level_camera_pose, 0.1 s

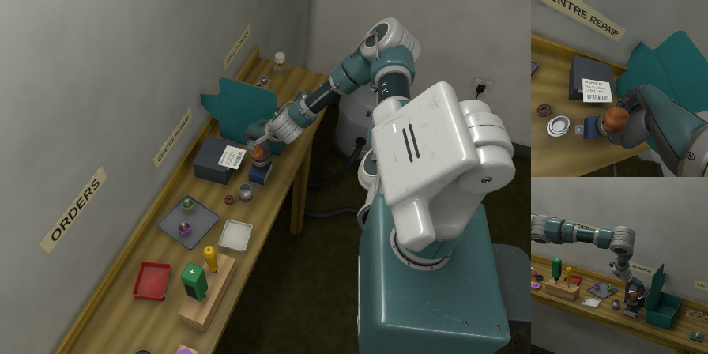R -21 1057 877, 0 100 2, -60 -1 80, 48, tips 15 16 125, 21 79 125, 4 80 126, -13 72 122, -28 74 109. Base. Camera 1185, 0 81 59, 100 0 0
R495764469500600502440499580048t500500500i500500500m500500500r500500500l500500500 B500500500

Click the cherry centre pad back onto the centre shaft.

R495766469500600502440499580033t501525495i499486498m501490498r500498500
